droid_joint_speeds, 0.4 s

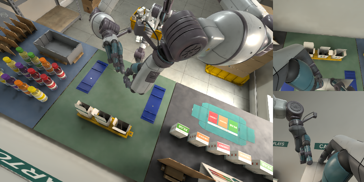R joints 54 28 -32 117 8 -26 52, 778 9 279, 63 64 -43, 56 0 83, 39, tips 22 16 153, 21 95 154, 9 55 83. L joints 115 37 -77 85 93 -81 82, 809 59 299, -36 -59 -72, -77 -25 59, 0, tips 21 -51 153, 25 -67 154, 9 -55 80. Torso joints 451. Base. Camera 1068 157 711, -46 -9 -88, -41 91 12

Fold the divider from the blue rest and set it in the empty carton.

[0.00, 0.00, 0.00, 0.00, 0.00, 0.00, 0.00, 0.64, 0.000, -0.020, -0.001, -0.002, 0.032, 0.000, 0.000, 0.001, 0.019, 0.00, 0.00, 0.00, 0.00, 0.00, 0.00, 0.00, 1.00, 0.000, 0.000, 0.000, 0.000, 0.000, 0.000, 0.000, -0.003, -0.003, 0.000, 0.000, 0.000, 0.000]
